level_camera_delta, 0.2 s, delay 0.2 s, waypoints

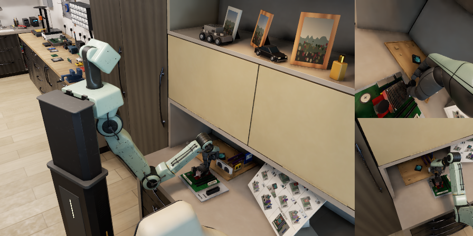R 189 1059 1410, 0 100 0, 50 0 87, 13, tips 19 33 149, 22 78 151, 8 54 85, -14 50 75. Base. Camera 1148, 0 47 88, 100 -1 0

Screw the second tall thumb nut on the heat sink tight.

R500500500500500499492t485507500i514494500m500500500r500500500 B500500500
